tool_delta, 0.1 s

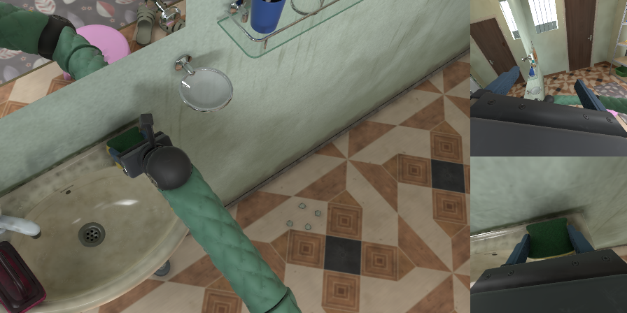R -135 1156 681, -47 63 62, 80 0 60, 72. L -275 597 310, 85 7 53, 45 42 -79, 110. Camera 2083, 8 87 50, 100 -9 0

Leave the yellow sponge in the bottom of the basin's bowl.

R503526506501499501498 L500501502500500500500
